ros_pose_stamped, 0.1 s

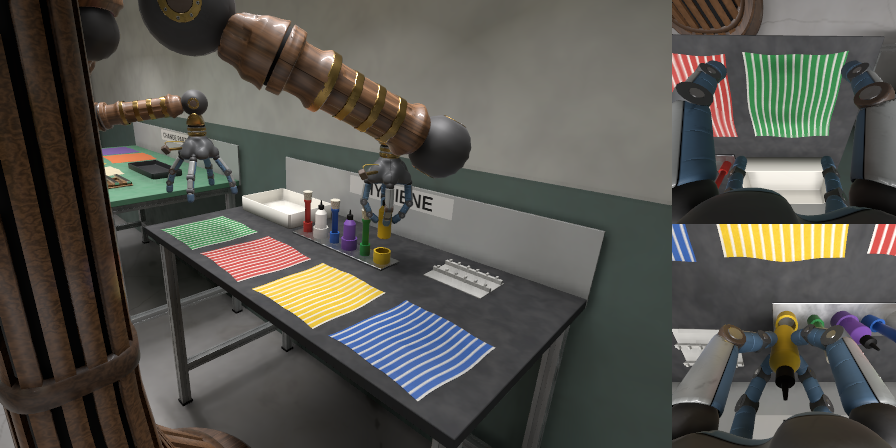R 700 -127 151, 0 0 -100, 71 70 0, 34, tips 0 -27 178, 28 -1 178, 0 27 178, -26 0 178. L 420 451 169, 0 0 -100, -71 71 0, 195, tips 0 110 179, 110 0 179, 0 -110 179, -110 0 179. Base. Camera -211 -836 529, 67 67 -33, 71 -70 2
right_pose: {position: {x: 0.6997, y: -0.1272, z: 0.1514}, orientation: {x: -0.387, y: -0.922, z: 0.000, w: 0.002}}
right_gripper: {position: 0.0342}
right_thumb: {thumb_x: 0.0000, thumb_y: -0.0266, thumb_z: 0.1780}
right_index: {index_x: 0.0278, index_y: -0.0005, index_z: 0.1783}
right_middle: {middle_x: 0.0003, middle_y: 0.0272, middle_z: 0.1778}
right_ring: {ring_x: -0.0260, ring_y: 0.0001, ring_z: 0.1781}
left_pose: {position: {x: 0.4204, y: 0.4513, z: 0.1685}, orientation: {x: 0.381, y: -0.924, z: 0.000, w: 0.001}}
left_gripper: {position: 0.1954}
left_thumb: {thumb_x: 0.0000, thumb_y: 0.1097, thumb_z: 0.1788}
left_index: {index_x: 0.1098, index_y: 0.0000, index_z: 0.1788}
left_middle: {middle_x: 0.0000, middle_y: -0.1098, middle_z: 0.1788}
left_ring: {ring_x: -0.1098, ring_y: 0.0000, ring_z: 0.1788}
base: {forward: 0.0000, left: 0.0000, turn_left: 0.000}

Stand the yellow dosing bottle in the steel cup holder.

right_pose: {position: {x: 0.7034, y: -0.1219, z: 0.1345}, orientation: {x: -0.387, y: -0.922, z: -0.002, w: 0.000}}
right_gripper: {position: 0.0195}
right_thumb: {thumb_x: 0.0000, thumb_y: -0.0199, thumb_z: 0.1748}
right_index: {index_x: 0.0174, index_y: -0.0009, index_z: 0.1740}
right_middle: {middle_x: -0.0003, middle_y: 0.0174, middle_z: 0.1732}
right_ring: {ring_x: -0.0154, ring_y: 0.0001, ring_z: 0.1731}
left_pose: {position: {x: 0.4204, y: 0.4510, z: 0.1687}, orientation: {x: 0.381, y: -0.924, z: 0.000, w: 0.000}}
base: {forward: -0.0001, left: -0.0001, turn_left: 0.000}
